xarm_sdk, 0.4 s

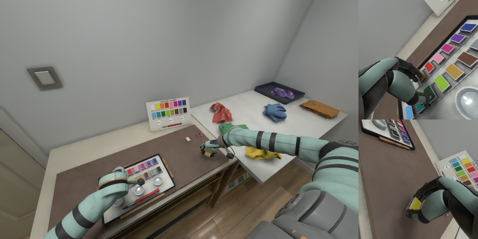R 399 -410 58, 0 0 -100, 84 54 0, 26, tips 13 21 104, 17 59 105, 3 59 104. L 467 6 54, 8 0 -100, -100 1 -8, 36, tips 13 -15 104, 18 -63 105, 3 -63 105. Base. Camera 112 -46 627, 67 -41 -62, -49 -87 4
right.set_servo_cartesian([399.4, -409.7, 57.5, 179.9, -0.1, 122.5])
right.set_gripper_position(269)
right.move_thumb(12.6, 20.7, 104.1)
right.move_index(17.1, 58.6, 104.9)
right.move_middle(3.2, 59.2, 104.4)
left.set_servo_cartesian([466.7, 6.3, 54.5, -175.4, -0.2, -90.6])
left.set_gripper_position(378)
left.move_thumb(12.9, -14.9, 104.4)
left.move_index(18.2, -63.3, 105.3)
left.move_middle(3.0, -63.4, 105.2)
base.move(0.0, 0.0, 0.0)

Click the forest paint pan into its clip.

right.set_servo_cartesian([422.3, -312.0, 73.3, 179.0, -1.9, 115.4])
right.set_gripper_position(119)
right.move_thumb(13.7, 30.0, 101.6)
right.move_index(17.6, 51.6, 103.1)
right.move_middle(3.6, 55.7, 103.7)
left.set_servo_cartesian([476.4, 7.5, 41.6, -172.1, 0.4, -90.2])
left.set_gripper_position(390)
left.move_thumb(13.1, -14.8, 104.4)
left.move_index(18.2, -64.3, 105.3)
left.move_middle(3.1, -63.3, 105.3)
